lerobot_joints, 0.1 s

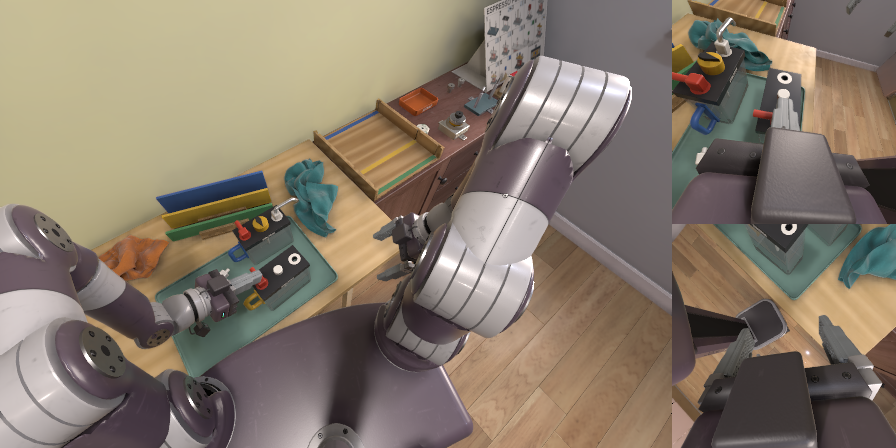R joints 50 0 39 130 48 42 -165, 243 -233 1131, 20 54 -82, 94 -35 0, 94. L joints 18 17 61 113 -83 -64 -11, 314 61 1093, 31 -84 -45, -94 -35 0, 0. Torso joints 889. Base. Camera 5 -25 1750, 49 -19 -85, -36 -93 0
{"right_j1.pos": 49.9, "right_j2.pos": -0.1, "right_j3.pos": 38.9, "right_j4.pos": 129.7, "right_j5.pos": 48.4, "right_j6.pos": 41.7, "right_j7.pos": -164.8, "right_grip.pos": 100, "left_j1.pos": 17.9, "left_j2.pos": 16.7, "left_j3.pos": 60.5, "left_j4.pos": 113.2, "left_j5.pos": -82.6, "left_j6.pos": -64.4, "left_j7.pos": -11.4, "left_grip.pos": 0, "t1.pos": 888.6, "forward.pos": 0.0, "left.pos": 0.0, "turn_left.pos": 0.0}

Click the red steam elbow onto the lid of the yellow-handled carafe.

{"right_j1.pos": 49.9, "right_j2.pos": -0.1, "right_j3.pos": 38.9, "right_j4.pos": 129.7, "right_j5.pos": 48.4, "right_j6.pos": 41.7, "right_j7.pos": -164.8, "right_grip.pos": 100, "left_j1.pos": 18.0, "left_j2.pos": 17.2, "left_j3.pos": 60.8, "left_j4.pos": 112.6, "left_j5.pos": -82.4, "left_j6.pos": -64.4, "left_j7.pos": -11.7, "left_grip.pos": 0, "t1.pos": 888.5, "forward.pos": -0.2, "left.pos": 0.1, "turn_left.pos": 0.0}
